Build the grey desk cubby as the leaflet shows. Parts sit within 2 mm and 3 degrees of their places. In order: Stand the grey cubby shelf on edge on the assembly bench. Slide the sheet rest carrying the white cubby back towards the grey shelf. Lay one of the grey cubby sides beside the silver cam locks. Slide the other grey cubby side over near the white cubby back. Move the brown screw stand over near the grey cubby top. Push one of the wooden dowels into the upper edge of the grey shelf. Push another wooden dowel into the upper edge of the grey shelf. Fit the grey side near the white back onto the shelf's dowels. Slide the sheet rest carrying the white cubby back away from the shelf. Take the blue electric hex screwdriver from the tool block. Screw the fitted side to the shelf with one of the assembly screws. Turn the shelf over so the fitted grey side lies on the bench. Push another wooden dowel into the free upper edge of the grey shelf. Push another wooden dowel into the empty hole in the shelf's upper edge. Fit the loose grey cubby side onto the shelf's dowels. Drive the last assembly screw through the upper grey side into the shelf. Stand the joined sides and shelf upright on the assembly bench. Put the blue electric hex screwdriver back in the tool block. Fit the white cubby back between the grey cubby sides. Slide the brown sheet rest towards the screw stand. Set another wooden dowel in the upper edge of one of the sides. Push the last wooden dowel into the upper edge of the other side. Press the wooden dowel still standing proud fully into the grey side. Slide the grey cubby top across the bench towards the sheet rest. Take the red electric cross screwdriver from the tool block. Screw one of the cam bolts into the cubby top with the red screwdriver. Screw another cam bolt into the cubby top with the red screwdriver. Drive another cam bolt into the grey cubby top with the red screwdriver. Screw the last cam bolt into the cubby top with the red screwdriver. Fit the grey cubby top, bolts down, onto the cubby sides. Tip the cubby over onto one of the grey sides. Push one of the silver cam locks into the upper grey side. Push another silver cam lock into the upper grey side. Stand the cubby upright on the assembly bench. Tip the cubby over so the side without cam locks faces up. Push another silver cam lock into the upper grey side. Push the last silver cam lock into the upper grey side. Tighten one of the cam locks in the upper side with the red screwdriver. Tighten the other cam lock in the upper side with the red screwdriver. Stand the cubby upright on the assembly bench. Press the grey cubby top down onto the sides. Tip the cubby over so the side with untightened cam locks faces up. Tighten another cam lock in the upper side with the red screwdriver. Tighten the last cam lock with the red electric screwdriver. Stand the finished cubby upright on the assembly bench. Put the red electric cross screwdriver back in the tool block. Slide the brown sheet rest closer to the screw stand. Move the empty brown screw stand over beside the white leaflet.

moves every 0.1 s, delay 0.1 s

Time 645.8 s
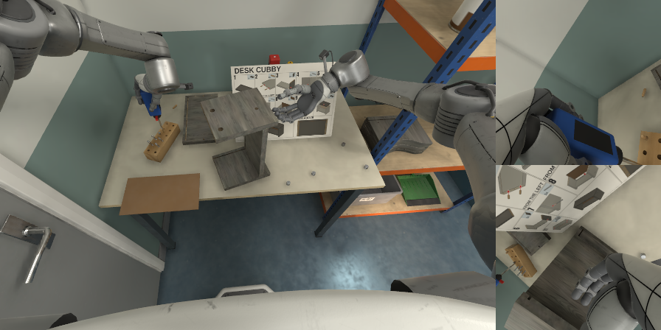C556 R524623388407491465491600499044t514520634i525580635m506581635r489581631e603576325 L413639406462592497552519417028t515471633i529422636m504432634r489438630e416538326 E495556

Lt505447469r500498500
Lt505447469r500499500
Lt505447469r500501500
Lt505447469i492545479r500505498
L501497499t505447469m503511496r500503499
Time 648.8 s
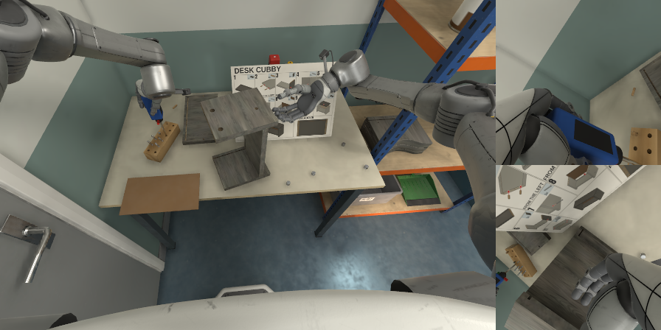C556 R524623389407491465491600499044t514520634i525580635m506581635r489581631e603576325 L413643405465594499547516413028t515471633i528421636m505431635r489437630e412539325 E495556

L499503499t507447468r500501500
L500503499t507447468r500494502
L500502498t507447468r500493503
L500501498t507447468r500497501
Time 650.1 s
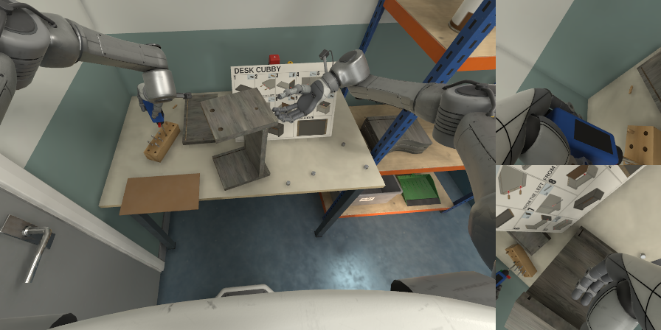C556 R524623389407491465491600499044t514520634i525580635m506581635r489581631e603576325 L413647405465594499547516413028t515471633i528421636m505431635r489438630e413542326 E495556

L500503498t507447468r500498501
L500504498t508447468
L500504498t508447468r500503499
L500504498t508447468r500501499
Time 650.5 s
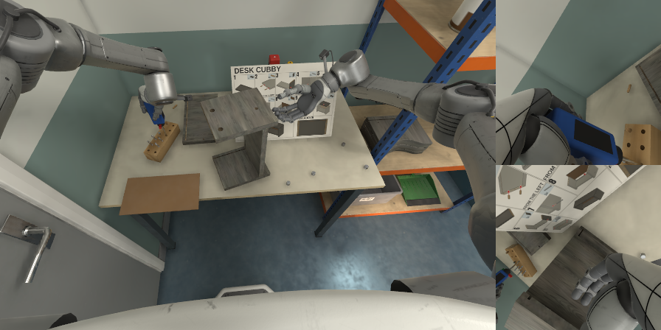C556 R524623389407491465491600499044t514520634i525580635m506581635r489581631e603576325 L413649405465594499547516413028t515471633i528421636m505431635r489436631e414544326 E495556

L500503499t508447468
L500503498t508447468r500499500
L500503498t508447468r500503499
L500502498t508447468r500504499
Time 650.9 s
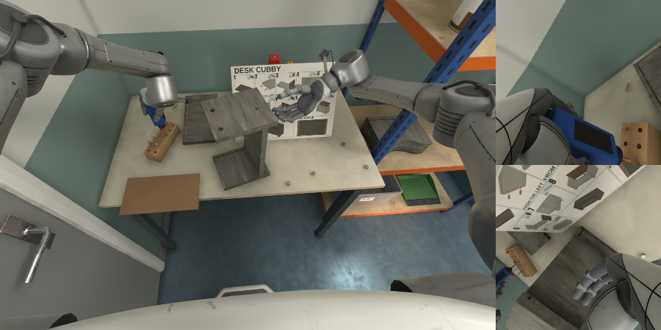C556 R524623389407491465491600499044t514520634i525580635m506581635r489581631e603576325 L413651405465594499547516413028t515471633i528421636m505431635r489437630e414546326 E495556

Lt508447468r500503499
Lt508447468r500497501
Lt508447468r500494502
Lt508447468r500496502
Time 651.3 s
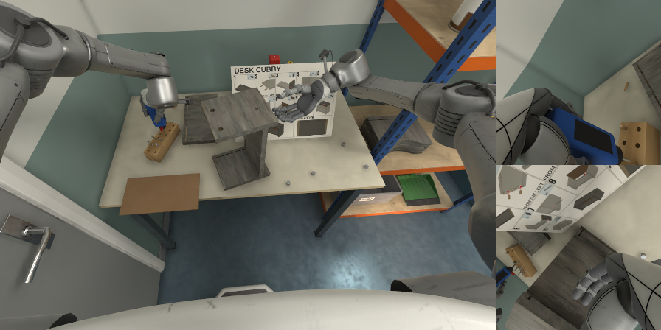C556 R524623389407491465491600499044t514520634i525580635m506581635r489581631e603576325 L413652405465594499547516413028t515471633i528421636m505431635r489439629e415547326 E495556

Lt508447468r500502499
L499499498t508447468r500504498
Lt508447468r500502499
L500499498t508447468r500501500
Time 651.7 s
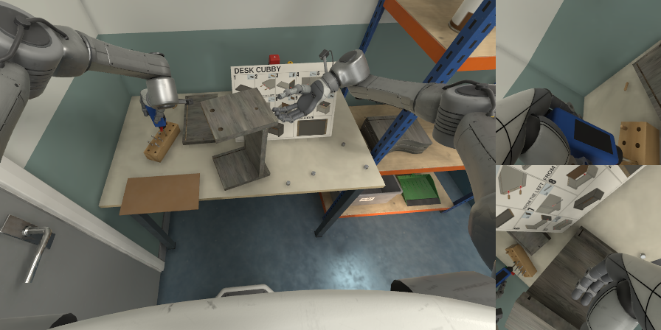C556 R524623389407491465491600499044t514520634i525580635m506581635r489581631e603576325 L413652405465594499547516413028t515471633i528421636m505431635r489439629e415547326 E495556

L500499499t508447468
Lt508447468r500499501
Lt508447468r500497501
Lt508447468r500496501
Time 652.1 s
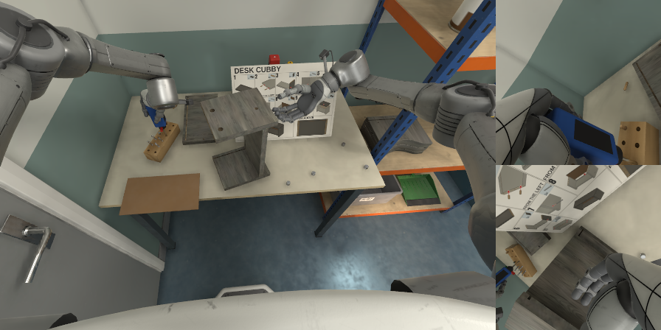C556 R524623389407491465491600499044t514520634i525580635m506581635r489581631e603576325 L413653405465594499547516413028t515471633i528421636m505431635r489439630e415547326 E495556

Lt508447468
L500498498t504467487i494528492m501506498r500501500
Lt500497500i499503500m500501500
Lt500501500i500499500m500499500
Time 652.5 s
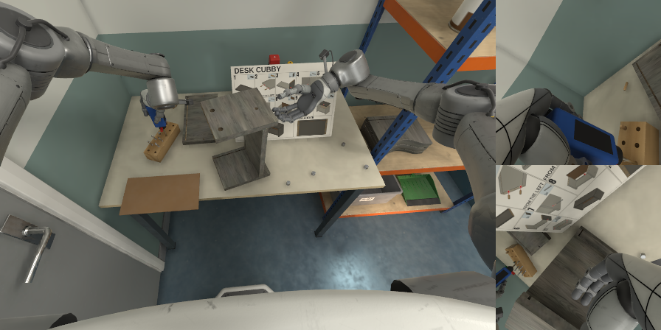C556 R524623389407491465491600499044t514520634i525580635m506581635r489581631e603576325 L413653405465594499547516413029t515471633i528421636m505431635r489436630e415547326 E495556

Li500499500r500499500
Lt500499499i500499500m501498500
Lt500500499m500498500r500498500
Lt500503499i500496499m500494500r500495500
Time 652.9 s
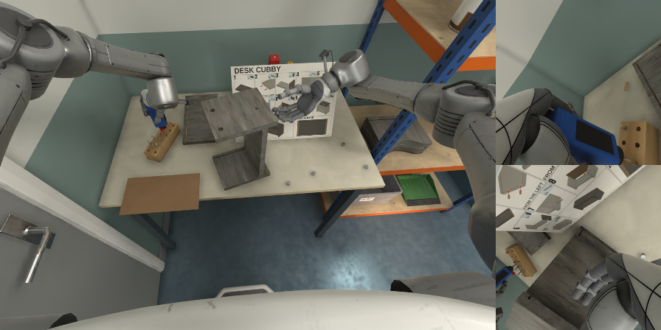C556 R524623389407491465491600499044t514520634i525580635m506581635r489581631e603576326 L413652405465594499547516413033t515474633i529419636m505430635r489436630e415547326 E495556

Lt499508500i498494499m501488500r500488501
Lt498510501i497492499m502484500r500485501
L499499498t498510501i497492499m502485500r500484501
Lt499506501i498495500m501492500r500487500
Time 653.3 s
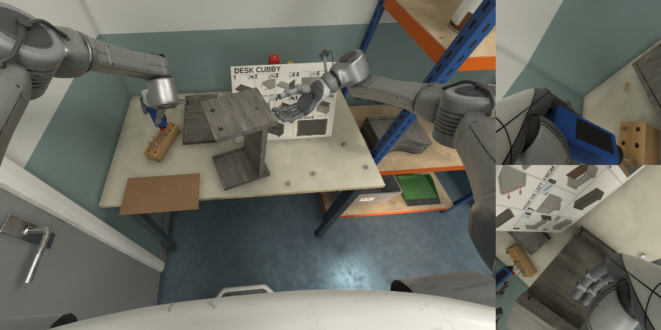C556 R524623389407491465491600499044t514520634i525580635m506581635r489581631e603576326 L413652405465594499547516413052t513482633i526412635m506416635r489423631e415547326 E495556

Li499499500m500498500
Li500502501
Li500503500
Li500503500
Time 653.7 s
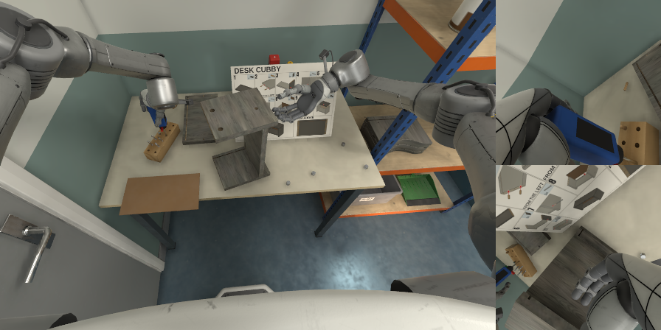C556 R524623389407491465491600499044t514520634i525580635m506581635r489581631e603576326 L413652405465594499547516413060t513486634i525410636m506412635r489412631e415547326 E495556

hold
hold
hold
L500500499499502501500
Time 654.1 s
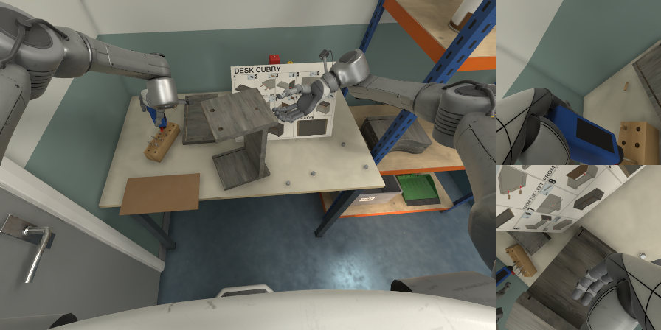C556 R524623389407491465491600499044t514520634i525580635m506581635r489581631e603576326 L413652405465594499547516413058t513486634i525412635m506412635r489412631e415547326 E495556

L501500500498503502500
L502500500497504503500
L502500500497504503500
L502500500497504503500
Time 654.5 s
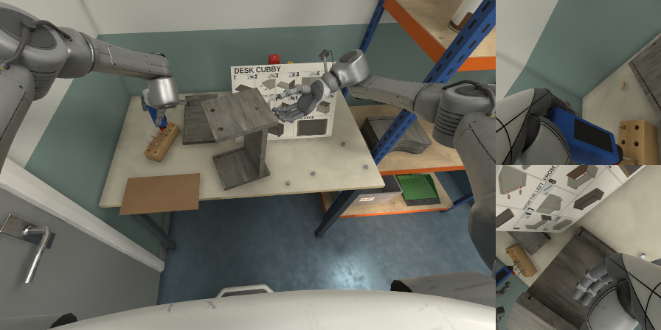C556 R524623389407491465491600499044t514520634i525580635m506581635r489581631e603576326 L414653405462593497542515411058t513486634i525412635m506412635r489412631e416548327 E495556

L502500500497504502500
L502500500497504502500
L502500500497504502500
L502499500497504503500
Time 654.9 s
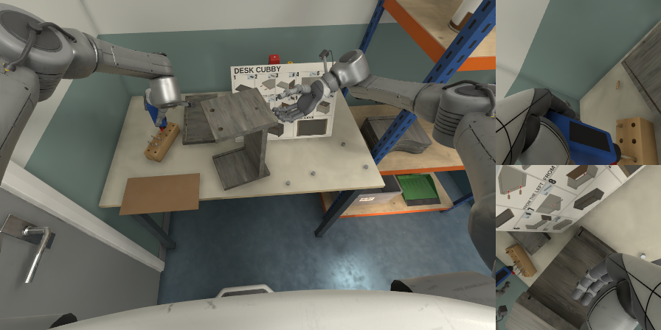C556 R524623389407491465491600499044t514520634i525580635m506581635r489581631e603576326 L414653406459591495537512408058t513486634i525412635m506412635r489412631e417549327 E495556

L502499500497504503500
L502500500497504502500
L502500499497504502500
L501500499497504503500
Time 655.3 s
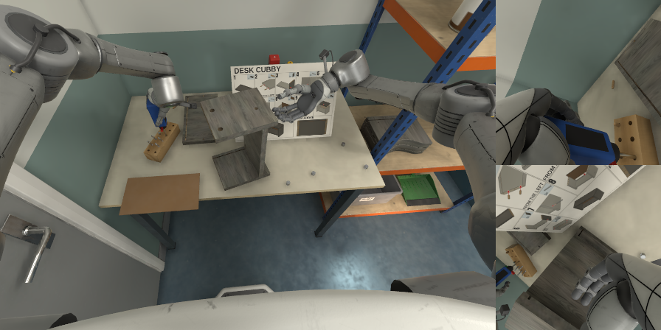C556 R524623389407491465491600499044t514520634i525580635m506581635r489581631e603576326 L415653406455589493531509405058t513486634i525412635m506412635r489412631e418549327 E495556

L501500500497504503500
L502500500497504502500
L502499500497504502500
L501500500497504503500
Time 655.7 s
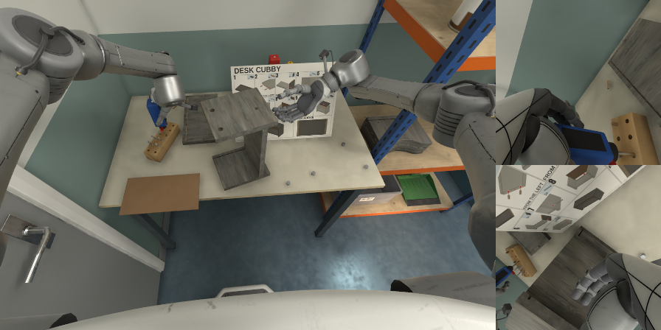C556 R524623389407491465491600499044t514520634i525580635m506581635r489581631e603576326 L416654407452587492525505403058t513486634i525412635m506412635r489412631e419550327 E495556

L501500500497504503500
L502500499497504502500
L502500499497504502500
L501500499498504502500
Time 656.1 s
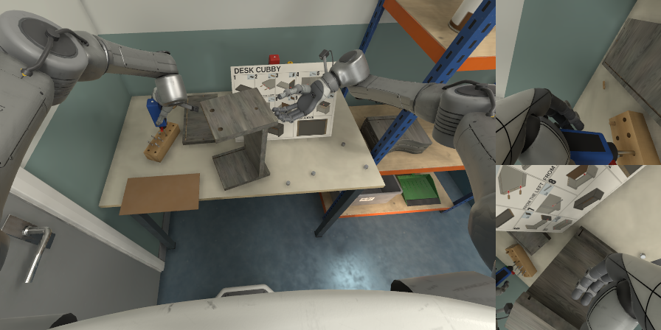C556 R524623389407491465491600499044t514520634i525580635m506581635r489581631e603576326 L417654407448585491520501402058t513486634i525412635m506412635r489412631e421551328 E495556

L501500500498503502500
hold
hold
hold
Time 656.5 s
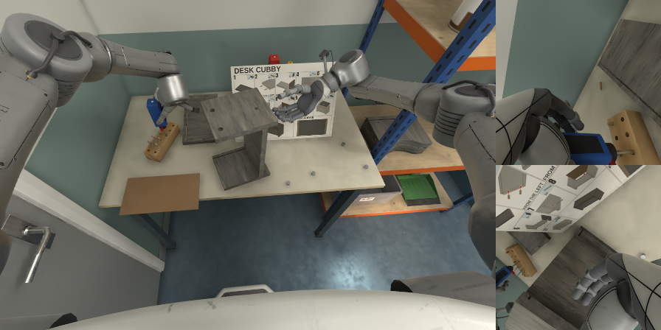C556 R524623389407491465491600499044t514520634i525580635m506581635r489581631e603576326 L417654408446583490516499401058t513486634i525412635m506412635r489412631e422552328 E495556

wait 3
L499499498
hold
hold
Lt501496501i500504500m500503501r500503500
Lt501495501i500505500m500504501r500505500
Lt501495500i500505500m500505500r500505500
Lt501496500i500505500m500505500r500505500
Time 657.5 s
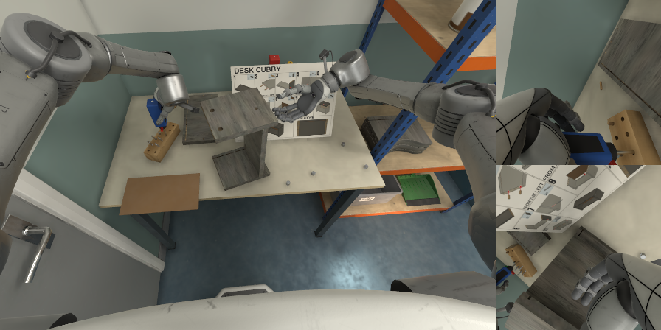C556 R524623389407491465491600499044t514520634i525580635m506581635r489581631e603576326 L417654408446583490516499401053t513484634i525415635m506414636r489415631e422552328 E495556

Lt501496500i500505500m500506500r500505500
Lt501496500i500505500m500505500r500505500
Lt500501500i500505500m500505500r500505500
Lt500501500i500505500m500505500r500505500
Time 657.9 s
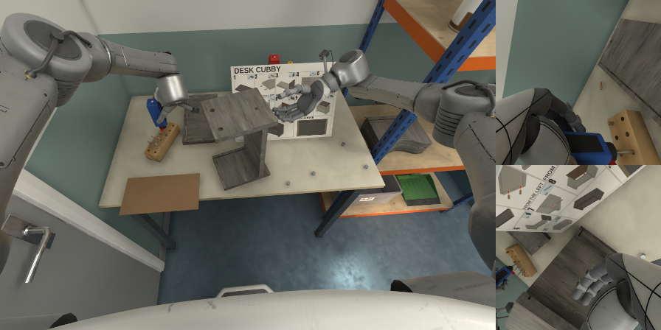C556 R524623389407491465491600499044t514520634i525580635m506581635r489581631e603576326 L417654408446583490516499401042t514479634i525421635m506421636r489421631e422552328 E495556

L499499498i500506500m500505500r500505500
Li500506500m500506500r500505500
Lt500497500i500501500m500501500r500501500
Lt503472494i499512497m500505498r500503499
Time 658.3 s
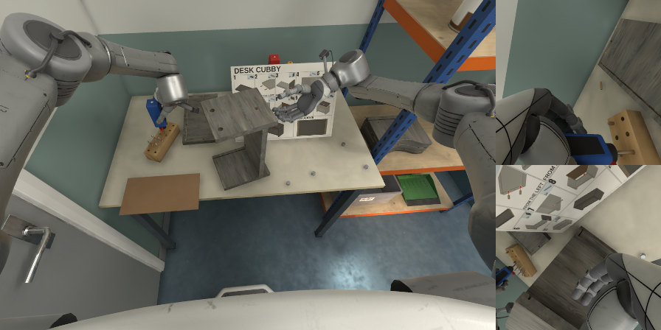C556 R524623389407491465491600499044t514520634i525580635m506581635r489581631e603576326 L417654408446583490516499401040t513482634i525426636m506426636r489426631e422552328 E495556

Lt506450481i497523491m500511495r500506498
Lt509439468i496534485m499518492r500509497
Lt508441469i496534484
Lt509441468i496537483m499521491r500510497
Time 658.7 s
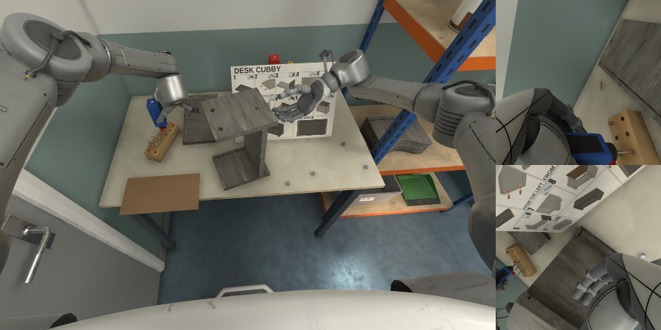C556 R524623389407491465491600499044t514520634i525580635m506581635r489581631e603576326 L417654408446583490516499401035t514478634i525426636m506426635r488426631e422552328 E495556

Lt509441468
Lt509440468
Lt509440468m500520492
Lt509440468
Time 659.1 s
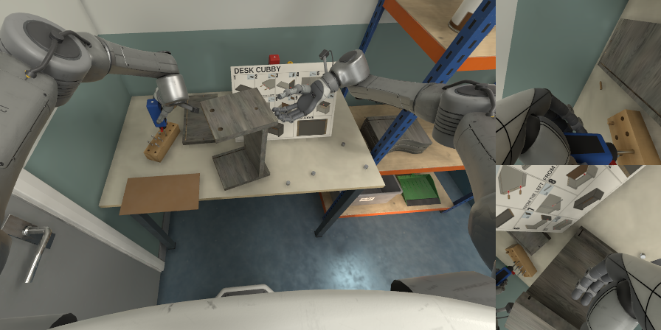C556 R524623389407491465491600499044t514520634i525580635m506581635r489581631e603576326 L417654408446583490516499401035t514478634i525427636m506426635r488426631e422552328 E495556

Lt509440468
Lt509440468
Lt509440468
L500497498t509440468
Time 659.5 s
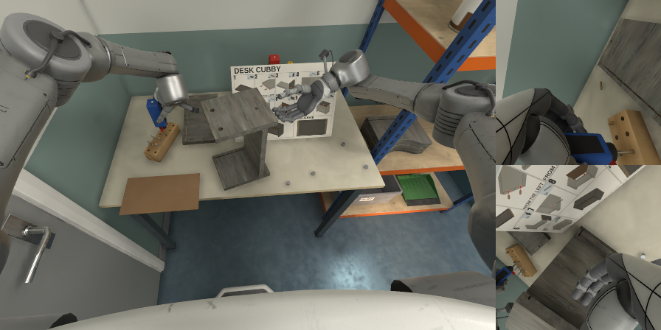C556 R524623389407491465491600499044t514520634i525580635m506581635r489581631e603576326 L417654408446583490516499401035t514478634i526427636m507426635r488426631e422552328 E495556

L500494498t509440468
L499490499t509440468
L500488498t509440468
L500488498t509440468
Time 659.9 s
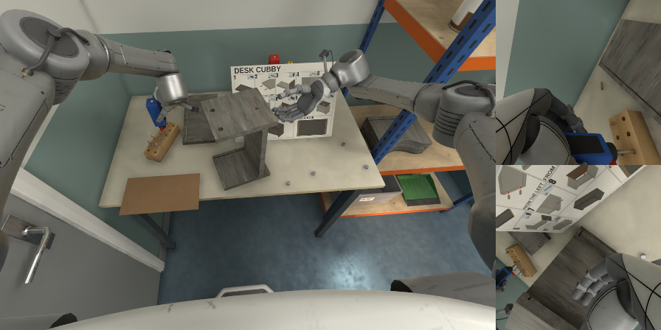C556 R524623389407491465491600499044t514520634i525580635m506581635r489581631e603576325 L417653408446583490516499401035t514478634i526427636m507426635r488426631e421550328 E495556

L500488498t508440468
L500489498t508440468
L500489498t508440468
L500488498t508440468
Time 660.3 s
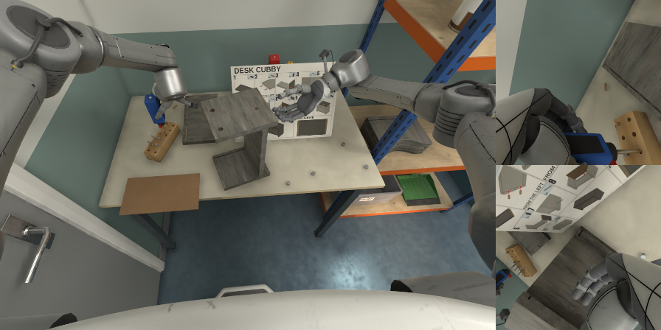C556 R524623389407491465491600499044t514520634i525580635m506581635r489581631e603576326 L417649408446583491516499401035t514478634i526427636m507426635r488426631e420547328 E495556

L500486499t508440468
L500485498t508440468
L500483498t508440468
L500481498t508440468
